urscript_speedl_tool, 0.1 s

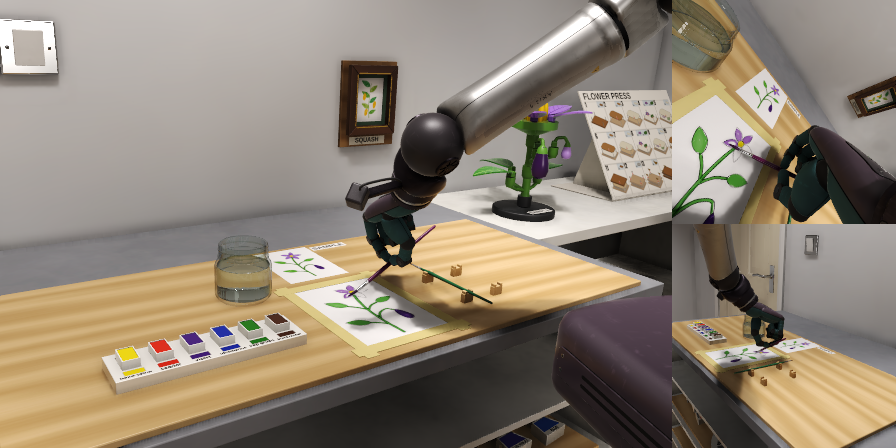R 98 313 857, 23 96 16, -51 -2 86, 0, tips 17 37 106, 19 53 109, 7 44 65, -10 42 58, -21 40 53. Base. Camera 359, 1 28 96, 100 -4 0

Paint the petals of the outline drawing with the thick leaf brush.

speedl(in_tool([0.000, 0.014, 0.003, 0.00, 0.00, 0.00]), a=5)
rq_move(254)
set_thumb([0.000, 0.000, 0.000])
set_index([0.000, 0.000, 0.000])
set_middle([0.000, 0.000, 0.000])
set_ring([0.000, 0.000, 0.000])
set_little([0.000, 0.000, 0.000])
set_base([0.000, 0.000, 0.00])
